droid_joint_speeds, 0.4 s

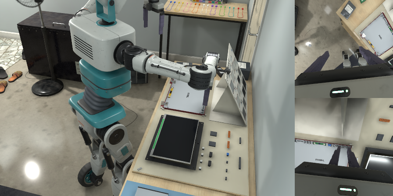R joints 94 75 -104 107 -93 79 -91, 411 -393 82, 1 0 -100, -83 -56 -1, 28. L joints 117 27 -96 85 -67 98 -121, 475 119 313, 0 0 -100, 0 -100 0, 128. Torso joints 391. Base. Camera -660 -1162 1003, 53 62 -58, 77 -64 1

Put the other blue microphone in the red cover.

[-0.04, 0.76, 0.05, 0.27, -0.08, 0.05, -0.48, 0.78, 0.00, 0.00, 0.00, 0.00, 0.00, 0.00, 0.00, 0.00, 0.000, 0.000, 0.000, 0.000]
